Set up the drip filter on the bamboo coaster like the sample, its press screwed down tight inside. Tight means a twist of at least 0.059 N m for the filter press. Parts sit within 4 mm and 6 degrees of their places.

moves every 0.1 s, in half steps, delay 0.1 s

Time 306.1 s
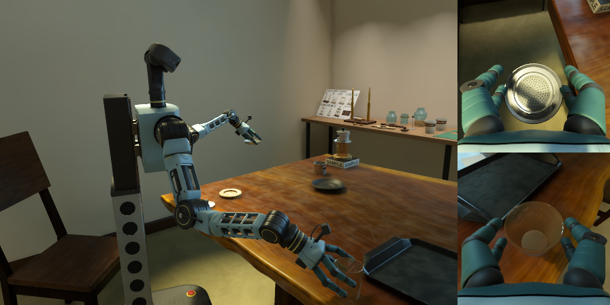C515 R570642454581553473468500405094t519445631i519555631m481555631r481445631e466622516 L534621780565572524534500406092t519554631i519446631m481446631r481554631e442597717

Rt500512500i500489500m500489500r500512500
Rt500512500i500489500m500489500r500512500
Rt500511500i500489500m500489500r500512500
Rt500505500i500490500m500490500r500505500
Rt500499500i500501500m500496500r500505500
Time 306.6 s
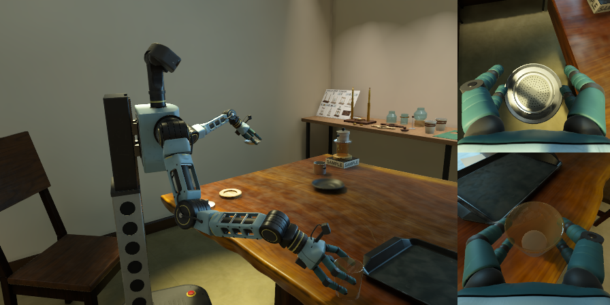C515 R570642454581553473468499405066t519460631i519542631m481542631r481460631e466622516 L534621780565572524534500406092t519554631i519446631m481446631r481554631e442597717

Rt500504500i500496500m500496500r500504500
Rt500512499i500486499m500487499r500515499
Rt500518497i500475496m500477496r500524495
Rt500519497i500473495m500474495r500525494
Ri500473495
Rm500474495
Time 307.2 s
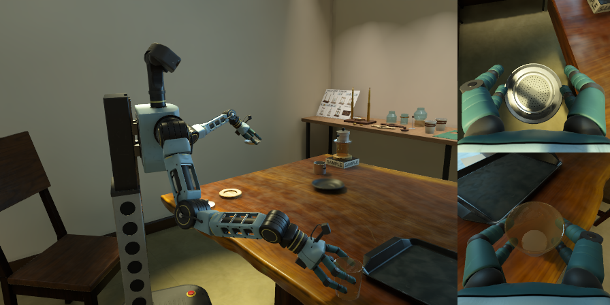C515 R570642454580553473468500405061t519463631i519540631m481538631r481465631e466622516 L534621780565572524534500406092t519554631i519446631m481446631r481554631e442597717

Rr500524495 Lr500474501
hold
Lm500524502
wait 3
Lm500525501
hold
Lm500526501
hold
hold
R496488500500496498500
R496478504500494500500
R491462515500488500500
R484450533500482500500 Lm500526500
R472442560500472500500e464506498
R460440588500464498500e454510505 Lr500475501
